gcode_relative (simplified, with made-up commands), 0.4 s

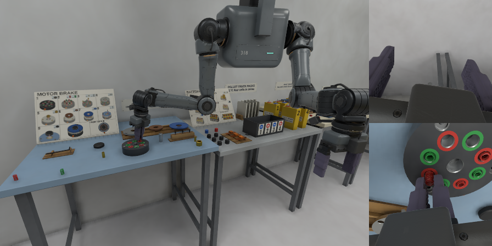R 49 -591 897, -15 -16 -97, 73 -69 0, 11. L 534 26 944, 0 0 -100, 0 -100 0, 94. Base. Camera 906 -497 1238, -94 16 -31, 17 99 0

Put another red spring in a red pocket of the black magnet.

T1 G91 G1 X-0.6 Y0.2 Z-4.0 A0.0 B0.0 C0.0 S21.0
